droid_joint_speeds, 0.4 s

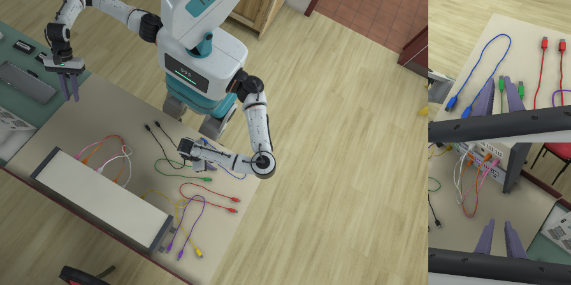R joints 111 87 -94 118 100 -75 -1, 445 -343 1029, 42 27 -87, 55 -84 0, 24. L joints 92 43 -111 121 93 -100 -156, 289 266 845, -28 41 -87, 82 57 0, 24. Torso joints 337. Base. Camera 710 347 2099, -38 -10 -92, -54 83 13

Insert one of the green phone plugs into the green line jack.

[0.00, 0.00, 0.00, 0.00, 0.00, 0.00, 0.00, 0.81, -0.04, -0.03, -0.03, -0.01, -0.07, 0.03, -0.04, 0.81, 0.000, 0.000, 0.000, 0.000]
